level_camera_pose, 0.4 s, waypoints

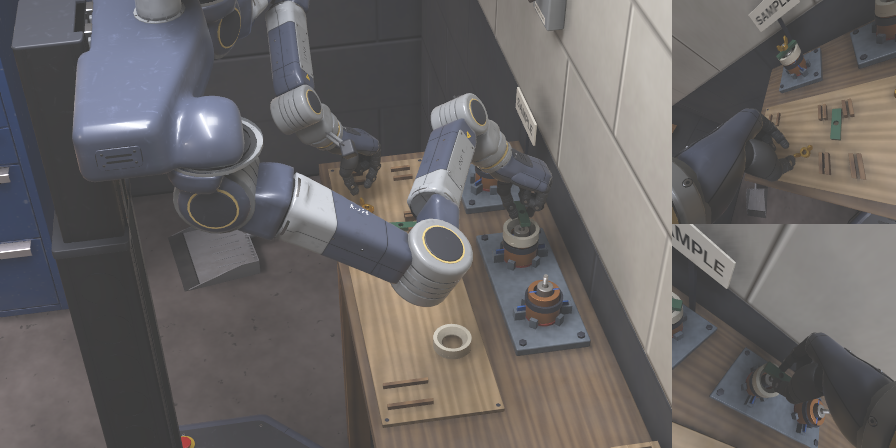R 255 1189 1427, 1 100 -2, 99 0 15, 3, tips 17 34 124, 16 59 126, 7 45 63, -10 43 56, -22 41 51. L -11 1247 1585, 1 100 0, -80 0 -60, 5, tips 15 -32 124, 15 -61 125, 6 -43 74, -10 -40 66, -21 -39 60. Base. Camera 1299, -3 64 76, 100 5 0
R564797607501600498599500515003t500500500i500500500m500500500r500500500l500500500 L497812646501600500420500440005t500500500i500500500m500500500r500500500l500500500 B500500500

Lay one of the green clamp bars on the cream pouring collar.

R564800606501600495598500519000t501513496i503485495l501499501 L497812647501600500420501440005
